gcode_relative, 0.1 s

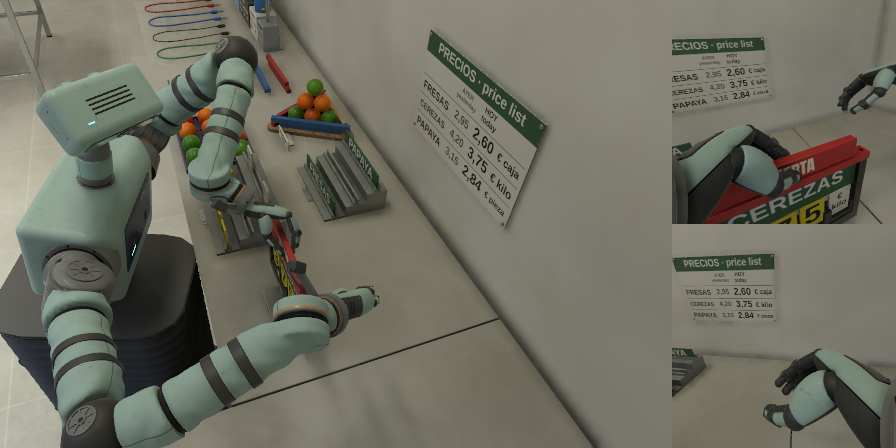R 561 -240 235, -8 70 -71, 99 11 0, 24, tips 13 21 104, 18 57 105, 3 57 106. L 441 -109 203, 30 -58 -76, -93 -35 -11, 5, tips 16 -32 103, 18 -50 105, 8 -50 105. Base. Camera 490 -765 922, 5 71 -70, 100 -2 5

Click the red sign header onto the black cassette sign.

T1 G91 G1 X0.3 Y0.2 Z-0.1 A0.0 B0.0 C0.0 S23.9
T2 G91 G1 X0.2 Y-0.3 Z1.9 A0.0 B0.0 C0.0 S0.0
